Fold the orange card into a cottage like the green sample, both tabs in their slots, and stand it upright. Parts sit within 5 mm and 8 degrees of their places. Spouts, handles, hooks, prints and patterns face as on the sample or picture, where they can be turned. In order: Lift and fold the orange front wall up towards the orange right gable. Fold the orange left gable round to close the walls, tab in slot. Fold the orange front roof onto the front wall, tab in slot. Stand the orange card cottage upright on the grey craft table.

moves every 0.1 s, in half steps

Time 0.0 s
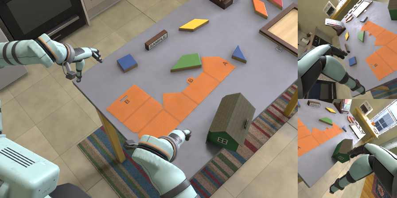C557 R503706338500600500562500579081t513490603i518589604m503590605e521689259 L437701408500600500438500421081t513510603i518411604m503410605e355686405

R497498499 L499498498
B505500497
R499496498 L497496499 B517501490
B531501482
B541501477
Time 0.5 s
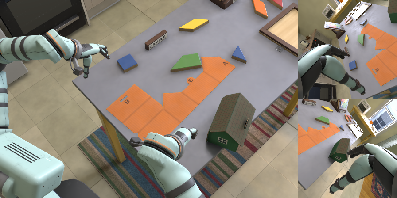C557 R509705340501600500565499576081t513490603i518589604m503590605e525689261 L446700413500600500435501424081t513510603i518411604m503410605e363686412

L511506512 B545502475
B541502477
B530501483
B515500492
hold
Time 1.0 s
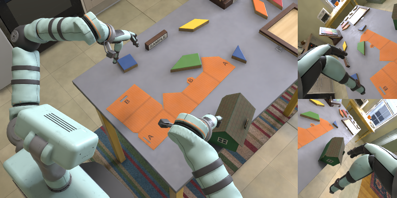C557 R524706349500600500569501572081t513490603i518589604m503590605e533689266 L465702425499600499431499428081t513510603i518411604m503410605e382686429

hold
hold
hold
hold
hold
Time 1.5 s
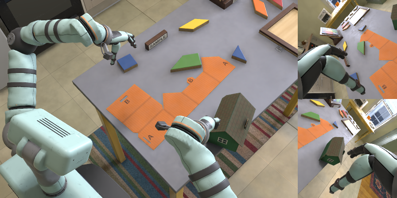C557 R523706348500600500569500572081t513490603i518589604m503590605e533689267 L465701424500600499431499428081t513510603i518411604m503410605e383686429

hold
hold
hold
hold
Lm500503500
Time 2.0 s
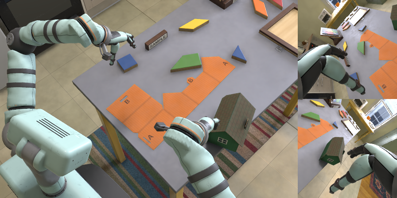C557 R522706347500600500569500572081t513490603i518589604m503590605e533689266 L464701423500600500431500428081t513510603i518411604m503411605e382686429

Li498500500m500520498
Li496500500m500543483
Li495500500m501547463
Lm502531463
Lm502512476
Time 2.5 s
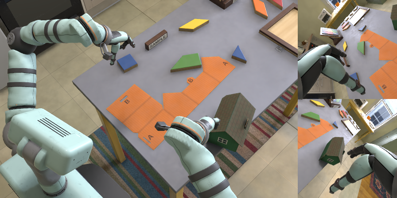C557 R522706347500600500569500572081t513490603i518589604m503590605e533689266 L464701423500600500431500428061t513510603i513412604m505462570e382686429

hold
Lm500501495
Rt500501501i500499501m500498500 Lt500499501i500502501
R500498500504502502500t500507501i500493501m500493500 L506506501t500493501i500507500
R502500503506504506500t500511501i500488501m500488500 L514516503t500490499i500512493
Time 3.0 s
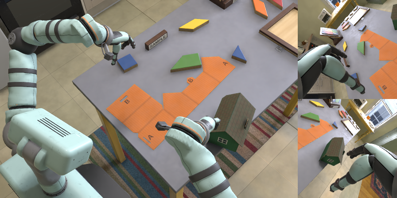C557 R523706348499600502570500571078t513494604i518583606m503585605e533690266 L465702424500600500431500428055t513508604i513418605m505463563e383686429

R508504512511508509500t500514501i500490500m500488500 L530534509t500488494i500512489
R513506520517514515500t500513500i500494499m500488500 L548552518i500510487
R517510525521518520500t500512500i500493499m500488500 L559566523i500503494
R520512527523518521500t500512500i500490500m500488500 L565574526t497501492i500502496
R519510526525518519500t500511500i500489500m500488500 L567576525
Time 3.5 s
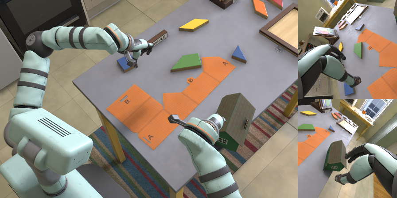C557 R527709355484597520579500561043t513512605i518569606m503567605e535694265 L480719430499600499431499428033t514493601i513430592m505463563e393695432

R517510525526520521500t500504500i500489500m500495500 L567576525t499501489
R514510524525518519500t500503500i500495500m500495500 L566576523t499498493
R514510524521516517500m500499500 L567578525t500497497i500501500
R511506517516512513500t501514497i500492498m500494498 L568578527t500494501i501507499m500500498
R507502510511508509500t500502500i500498500m500499500 L568578527t500499498i500501500m500500499
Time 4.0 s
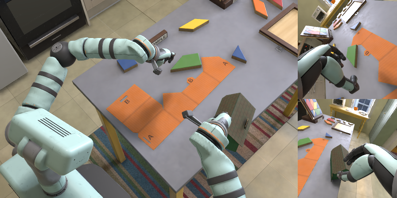C557 R531712362473587541587504549024t513522604i518558605m504559604e536698263 L500741437499600499431499428028t513490594i513434591m505463562e409709432

R501500504t501509498i500492498m500496499 L567576525i500499500
R498498501503502501500t499495501i500502501m500502501 L567576525t500501497m500500501
L567576525
Ri500504501 L567576525
L562572524
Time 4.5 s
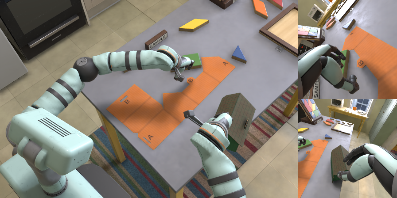C557 R531712362473586543588504548028t512519604i518559606m503560605e536698263 L519763444499600499431498428030t513490591i513432591m505463562e426722425

L549570520
L529554512
L509536503
L498518501
hold
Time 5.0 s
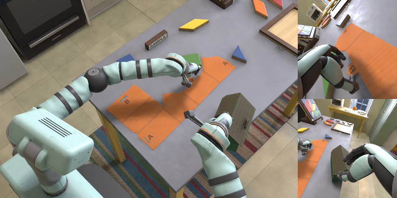C557 R531712362473586543588504548029t512518605i518560605m503560605e536698263 L525775447500600500431500428030t513490591i513432591m505463562e434729418

R496496501
hold
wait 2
R494496499
R493494500 L492494498
hold
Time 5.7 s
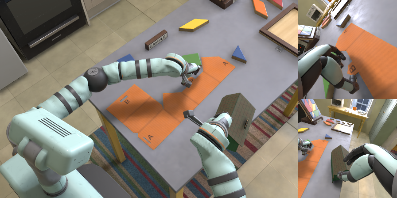C557 R531712362473586543588504548029t512518605i518560605m503560605e536698263 L524774447500600500431500428030t513490591i513432591m505463562e434729418

L494494499
hold
R497496499
L497498499
L498506501
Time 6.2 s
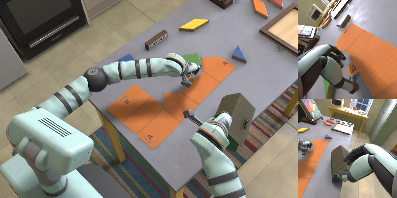C557 R531712362473586543588504548029t512518605i518560605m503560605e536698263 L525774447500600500431500428030t513490591i513432591m505463562e434729418

L498516504
L498520504
L499520503
L498516501
L497510499
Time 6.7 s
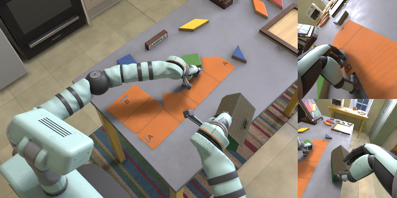C557 R531712362473586543588504548029t512518605i518560605m503560605e536698263 L525779448500600500431500428030t513490591i513432591m505463562e435732417

hold
hold
Lt501495500i501505500
L496504501
hold
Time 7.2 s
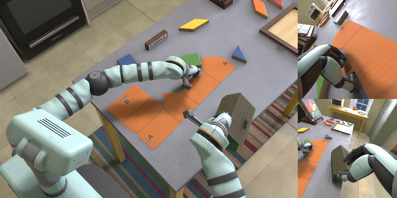C557 R531712362473586543588504548029t512518605i518560605m503560605e536698263 L525779447500600500431500428026t513488591i514435591m505463562e435732416

Lt500495500i500505501
hold
Li500505501
Lt501498500i501504501
Li501505501
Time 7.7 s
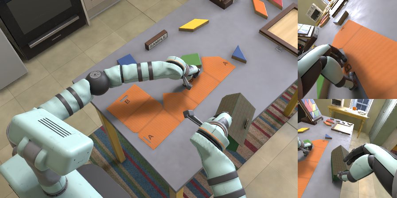C557 R531712362473586543588504548029t512518605i518560605m503560605e536698263 L525780448500600500431500428019t513484590i514440591m505463562e435732416

Lt501498500
Lt500501500i500501500
Lt500498499i500503499m500500498
Lm500500497
Lt500496500i500504500
Lt500497500m500500497
hold
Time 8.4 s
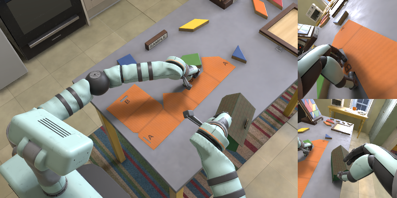C557 R531712362473586543588504548029t512518605i518560605m503560605e536698263 L525780448500600500431500428019t513483591i514440591m505463559e435732416

Li501505499m500500497
hold
hold
R499498503502502503500 L496496498502500499500m500500498
R502500506506504506500 L496488498503500498500
R506504513511508509500 L494476499504500495500
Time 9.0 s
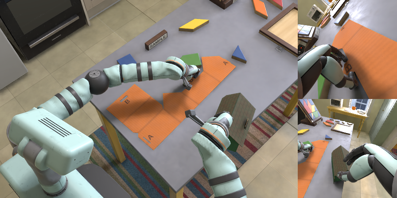C557 R532712363471584546589505546029t512518605i518560605m503560605e536699263 L525778448501600502431502428019t513483591i514440591m505463555e435732417

R508506519516512513500 L494466499506500494500
R510508522518516517500 L492458496509502492500
R514512524522518519500 L491450494511502488500
R515512526522518519500 L493444493513502487500
R513512527522518519500 L495438489514504486500e478474517
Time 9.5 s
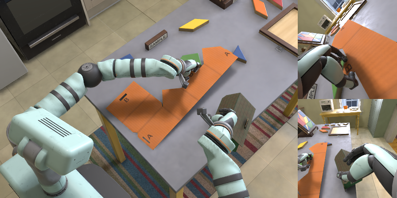C557 R536715371467568565593513533029t512518605i518560605m503560605e537702263 L525766447511599512431516430019t514483591i514440591m505463555e429728423

R513512527523518521500 L497436485514506486500
R513512527525518519500 L498438482514508486500
R513512527524518518500 L497442481513512484500
R513514527522518519500 L498442479512514485500
R513514527523518521500 L499446477512514485500
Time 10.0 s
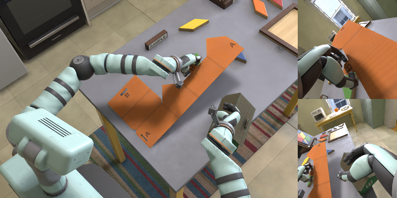C557 R541719379469545584594526522029t512518605i518560605m503560605e539708265 L526750442527594522428535440019t514483591i514440591m505463555e422722427

R513512527523518521500 L499450474510516486500
R512512526522518519500 L499454474510518486500
R512512528522518519500 L499456474508520487500
R510512529522518519500 L499462474507522488500
R508512531522516519500e512592547 L499466474507524488500
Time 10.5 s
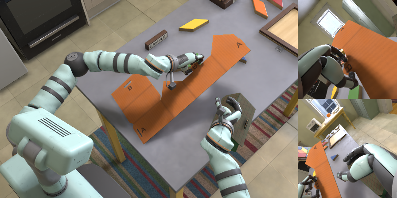C557 R545722388477521595591539513029t512518605i518560605m503560605e542716270 L527738435543587523423549458019t514483591i514440591m505463555e418720430

R509510528521516517500e507642558 L499468474505526489500e484492508
R513512520518516517500e494644559 L503472472503528491500e486490504
R511508512515512512500e485602546 L501476473502526492500
R504504507509508506500e487560530 L498484475501522494500
R498498504504504502500e493528519 L496488483502516496500
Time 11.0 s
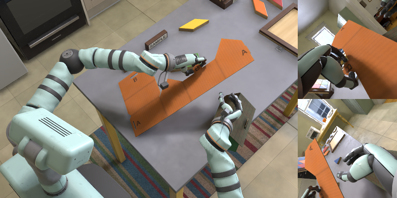C557 R548724392486506599587548509029t512518605i518560605m503560605e541744282 L528732428553583515420555478019t514483591i514440591m505463555e414718431

R496496501 L496492491501510497500
L498496494
hold
hold
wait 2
R497498499 L497498499
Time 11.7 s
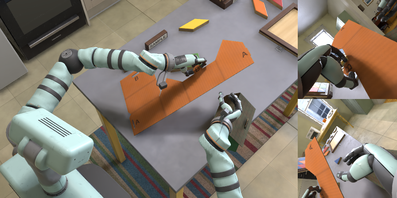C557 R548724392486506599587548509029t512518605i518560605m503560605e540745283 L528732427554583514420556480019t514483591i514440591m505463555e413718432

Re496500501 Le502498496
L497498499
Re492494498 Le501494494
R497500499e489494495 L497502499e500492493
R497498499e487488494 Le499488491
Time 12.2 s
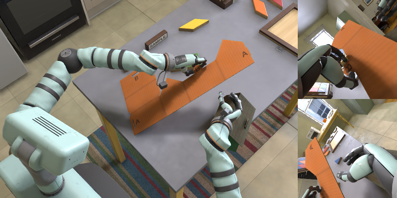C557 R548724392486506599587548510029t512518605i518560605m503560605e539744282 L528732427554583514420556480019t514483591i514440591m505463555e413717431

Re487490494 Le501490490
Re485486496 Le499488488
Re484484494 Le499486488
Re484482494 Le499486488
Re484484494 Le501486487
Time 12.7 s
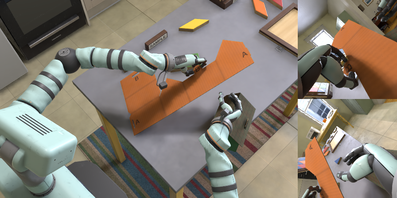C557 R548724392486506599587548510029t512518605i518560605m503560605e535739279 L528732427554583514420556480019t514483591i514440591m505463555e412713428

Re482484495 Le501486487
Re482482495 Le500486486
Re482480495 Le500484486
Re482478495 Le500484486
Re483478497 L496498498e502484484
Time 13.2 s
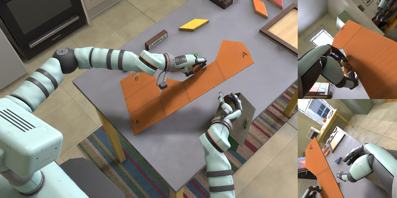C557 R548724392486506599587548510029t512518605i518560605m503560605e530734277 L528732427554583513420556480019t514483591i514440591m505463555e412708424

Re483478497 Le500484486
Re483478497 Le503484486
Re484476498 Le503484486
R496496498e484476498 L497496499e503484486
Re484476498 Le503484486
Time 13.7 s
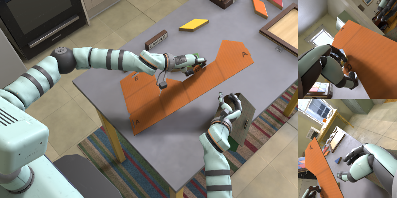C557 R548724392486506599587548510029t512518605i518560605m503560605e526728276 L528732427554583514420556480019t514483591i514440591m505463555e412704421

Re486478500 Le503486486
Re489484502 Le504490488
Re492486503 Le503492491
Re494490502 Le503492493
R497494499 L497494499
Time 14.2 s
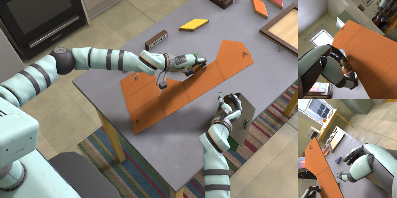C557 R548724392486506599587548509029t512518605i518560605m503560605e523723275 L528732427554583514420556480019t514483591i514440591m505463555e412701418

Re498494504 L496494498e502496496
L496494498
R497494499 Lt499497498m500499499
hold
hold
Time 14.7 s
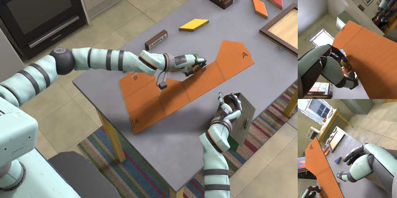C557 R548725392486506599587548509029t512518605i518560605m503560605e523723275 L528732427554583514420556480019t513483591i514440591m505462554e412701418

hold
R497494499
L497496499
R498494501502502503500 Lt499494498i501508498
R501492504506504508500e491512511 Lm500500499
R505490511510506515500e481524522 Lt500493497i501509497
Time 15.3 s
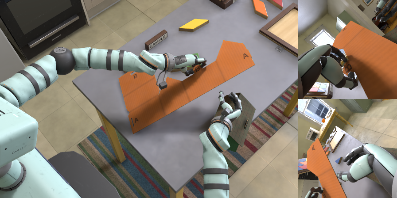C557 R549724393488502599585552509029t512518605i518560605m503560605e522724276 L528732427554583514420556480019t513483591i514440592m505462554e412700418

R510490515513508520500e472532530
R512488518517510525500e463538539
R512486521519512528500e455540549
R512486521519514528500e450540555
R512486521520514530500e448534559
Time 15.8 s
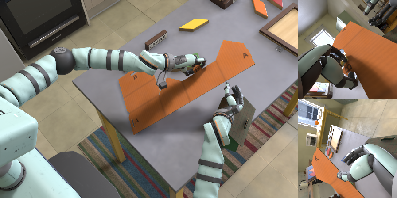C557 R553721399500484599570570511029t512518605i518560605m503560605e512734287 L528732427554583514420556480019t513483591i514440592m505462553e412700418

R512486521520512530500e447526561
R512486521519512528500e450516562
R509488521515512526500e463504553
R507486522510510519500t500503500i500497500m500498500e481494544
R507484529508506512500t500506500i500494500m500495500
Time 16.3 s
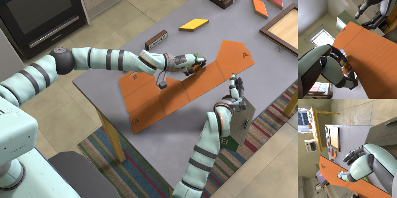C557 R557718405514472595553583517027t512520605i518558605m503559605e501737301 L528732427554583514420556480019t513483591i514440592m505462553e412700418

R506484534m500495500
R505484533t500505500i500494500m500495500
R500486526t500504500i500494500m500495500
R499490513t500504500i500494500m500495500
Rt500504500i500494500m500495500
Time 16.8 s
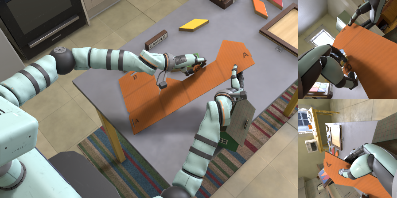C557 R558715412515472595553583517011t513527605i518549606m504551605e501732308 L528732427554583514420556480019t513483591i514440592m505462553e412700418

Rt500505500i500494500m500495500
Rt500505500i500494500m500495500 Lt500494498i501507497
R499496498t500505500i500495500m500495500 Lt500498499i501503499
Rt500505500i500496499m500494500 Lt500501500i500499500
Rt500502500m500499500
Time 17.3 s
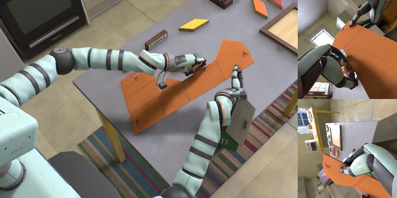C557 R558715412515472595553583517000t513532605i518544606m503544606e502732308 L528732427554583514420556480019t513483591i514440592m505462553e412700418

Rt501505498i500495498m500499499 Lt499503500i499498500
Rt501510496i499492497m500498498 Lt499505500i499494500m500501503
Rt501513495i499491497m500497498 Lt499510503i499489502m500501506
Lt500513508i499485508m500501506
Ri499490496m500496498 Lt500513511i500487511m500500505
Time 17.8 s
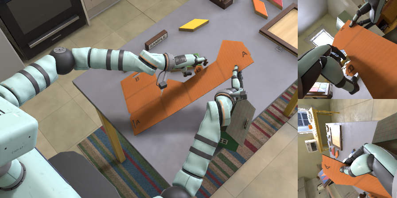C557 R558715412515472595553583517000t512533604i518542606m503545605e502732308 L528732427554583514420556480037t513495596i512426597m505463559e412700418

Lm500500504
Li500497503
hold
hold
L492486496
L482476495
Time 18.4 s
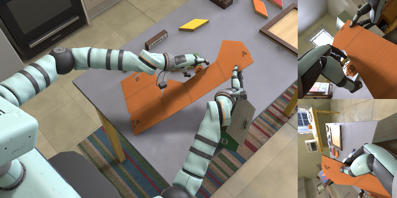C557 R558715412515472595553583517000t512533604i519542605m503544605e502732308 L528731427554583514420556480046t513501602i512420603m505463562e411700418

L469478497
L456486498
L440506506
L423532515499500503500
L413544517
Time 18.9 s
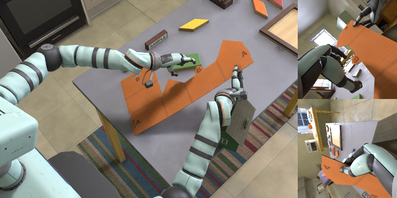C557 R558715412514472595553583517000t512533604i519542605m503544605e502732308 L514732428554583514419555480046t512501602i512420603m505463562e398702424

L408548517
L407550519499500503500
Rt502513495 L408550517498498504500
L410550519e421514500
L410550519
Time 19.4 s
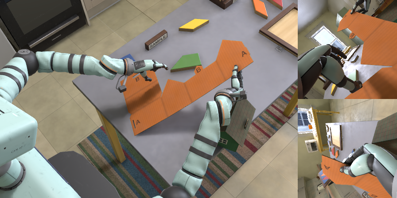C557 R558715412514472595553583517000t512533604i519542605m503544605e502732308 L489746434552584514418554478046t512501602i512420603m505463562e374709425

L408550517499500503500
L411548518
R496496498503500493500 L426546515499500506500
R496496498504502485500 L447542514498500508500
R494500499504502478500 L478544510496500515500
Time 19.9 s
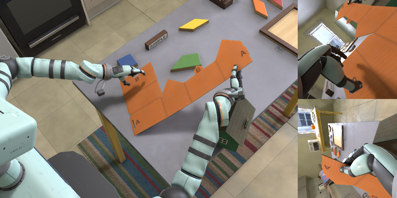C557 R558715412513469594557580518000t513533604i519542605m503544605e501733308 L467760439549587513416550478046t512501602i512420603m505463562e357712422

R492504498505500475500 L508546509494498521500
R488508496507500471500 L521540506493500526500
R481510493509500470500 L521530503492500532500
R473508492507500471500 L516524502492500534500
R466502492506500470500 L512522499492500534500
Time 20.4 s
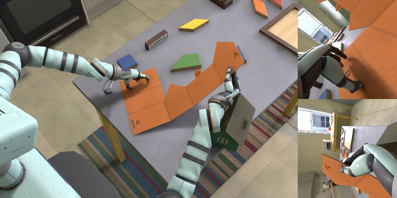C557 R553717412505462592576561522000t513533604i519542606m503544605e497738305 L470771441525597506407526475046t512501602i512420603m505463562e373700428

R463498491506500470500 L509520499492500534500
R463494491507500471500 L507518500492500532500t499500500
R467488490508500476500 L506514501495500525500t499501500
R471486493506500479500 L503510501497500517500e563462490
R482490495 L499508498e533482492
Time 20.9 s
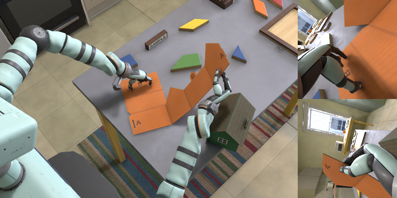C557 R543716410495457590589539524000t513533604i519542606m503544605e489743304 L472776441501600500403501474047t512502602i512420603m505463562e394684428

R492494498502500496500 Le512498497
hold
Lt498499500
Li500500501
hold
